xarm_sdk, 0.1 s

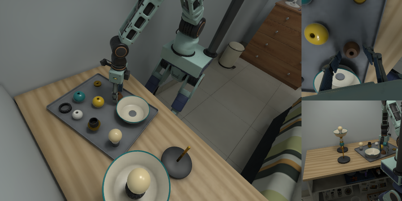R 457 -110 39, 0 -1 -100, -89 -46 0, 74. Camera 859 290 667, -59 -29 -75, -60 78 17
arm.set_servo_cartesian([457.2, -109.8, 38.5, 179.8, -0.7, -62.8])
arm.set_gripper_position(453)

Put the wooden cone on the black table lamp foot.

arm.set_servo_cartesian([457.5, -109.7, 31.5, 180.0, -0.8, -62.8])
